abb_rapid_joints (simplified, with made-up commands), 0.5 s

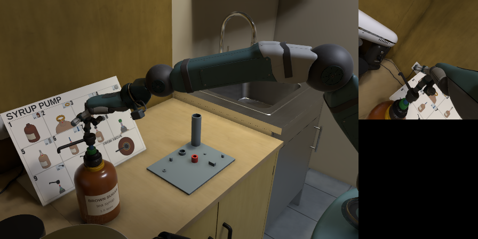R joints -34 27 77 17 6, 648 420 1071, 26 26 -93, 82 45 36, 0, tips 51 87 90, 15 60 128, 6 44 74. Torso joints 507. Camera -4 781 1500, 61 -64 -48, -72 -69 0
MoveAbsJ [-34.1,27.5,77.0,17.4,6.4], v10, fine, tool0;
g_MoveTo 0.0;
Set_thumb [51.3,87.1,90.4];
Set_index [15.0,60.5,127.6];
Set_middle [6.1,43.8,74.2];
Set_torso [507.1];

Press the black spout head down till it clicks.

MoveAbsJ [-34.0,27.2,75.4,20.9,6.4], v30, fine, tool0;
Set_thumb [22.2,45.4,81.4];
Set_index [20.0,30.0,115.9];
Set_middle [6.1,43.8,74.5];
Set_torso [506.3];
